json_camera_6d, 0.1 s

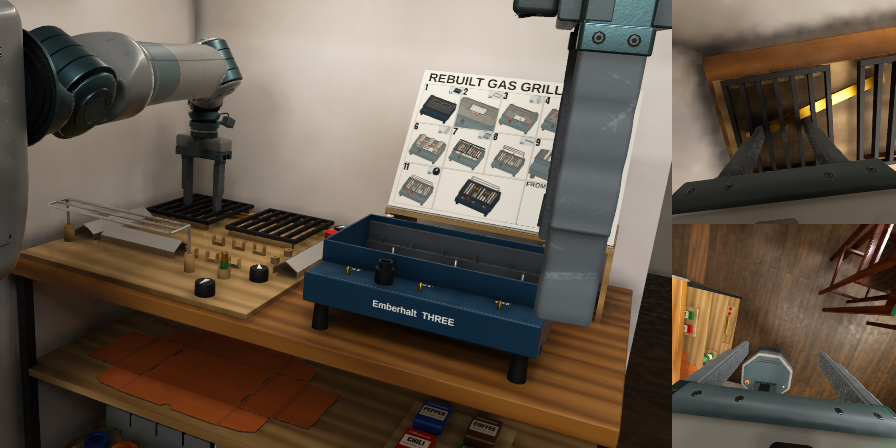R 124 16 369, -8 96 27, -29 24 -93, 128. L -325 -47 1634, -8 96 27, 91 18 -38, 73. Base. Camera 468, 8 -96 -27
{"right": {"position": [0.124, 0.016, 0.369], "rotation": [0.952, 0.155, -0.263, -0.295, 0.240, -0.925], "gripper": 0.128}, "left": {"position": [-0.325, -0.047, 1.634], "rotation": [0.414, -0.216, 0.884, 0.907, 0.183, -0.380], "gripper": 0.073}, "base": [0.000, 0.000, 0.000]}

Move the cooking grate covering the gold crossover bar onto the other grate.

{"right": {"position": [0.124, 0.016, 0.369], "rotation": [0.952, 0.154, -0.263, -0.295, 0.241, -0.925], "gripper": 0.128}, "left": {"position": [-0.324, -0.047, 1.634], "rotation": [0.414, -0.215, 0.884, 0.906, 0.184, -0.380], "gripper": 0.033}, "base": [0.000, 0.000, 0.000]}
